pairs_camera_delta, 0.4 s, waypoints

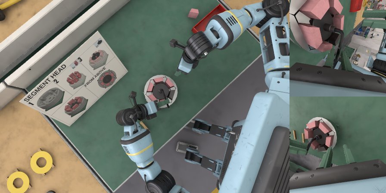R 155 -121 899, -20 31 93, 35 -86 36, 34. L 93 27 910, 80 -27 54, 48 -24 -84, 20. Base. Camera 1042, 0 -10 -99

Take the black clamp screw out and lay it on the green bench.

R: position x=+16 y=-26 z=+3 rotation rx=-4.2 ry=+0.3 rz=+6.2 | L: position x=+6 y=-2 z=+4 rotation rx=+0.0 ry=+0.1 rz=-0.1 grip=-20 | base forward=+0 left=+0 turn_left=+0.0
